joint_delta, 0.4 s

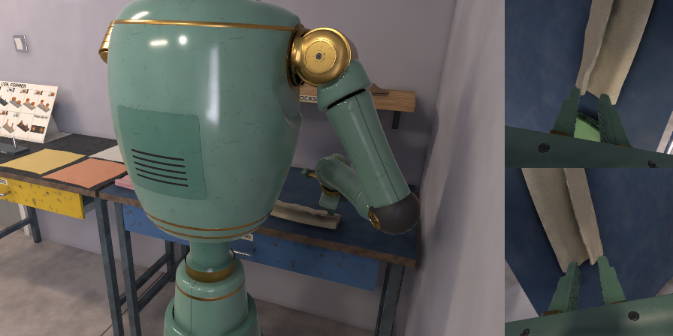R joints -7 34 -31 117 20 -70 -26, 366 -215 855, 59 7 -81, 81 -1 59, 24. L joints 56 13 -111 102 39 -95 49, 365 -2 858, 58 -8 -81, -81 0 -58, 24. Torso joints 441. Base. Camera -692 -433 1390, 84 39 -36, 43 -90 2

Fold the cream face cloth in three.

R591497521515788265524500 L556535555530680580386500 B500500500
